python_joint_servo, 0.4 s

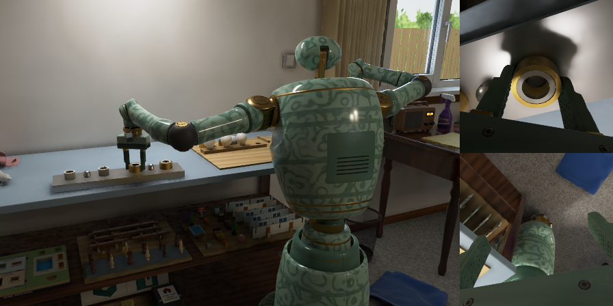R joints 139 72 -106 112 -118 125 16, 459 -369 171, 0 1 -100, -33 -94 -1, 110. L joints 127 117 -100 93 125 -124 -5, 262 673 48, -1 -1 -100, 42 91 -1, 49. Torso joints 184. Base. Camera -1203 734 522, 92 -27 -28, -28 -96 1
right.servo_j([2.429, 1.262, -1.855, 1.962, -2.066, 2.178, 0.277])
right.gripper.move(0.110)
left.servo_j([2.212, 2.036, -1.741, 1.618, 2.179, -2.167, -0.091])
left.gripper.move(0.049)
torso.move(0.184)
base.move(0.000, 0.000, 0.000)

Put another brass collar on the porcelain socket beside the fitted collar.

right.servo_j([2.429, 1.261, -1.855, 1.962, -2.065, 2.178, 0.278])
left.servo_j([2.216, 2.039, -1.752, 1.618, 2.169, -2.154, -0.100])
left.gripper.move(0.039)
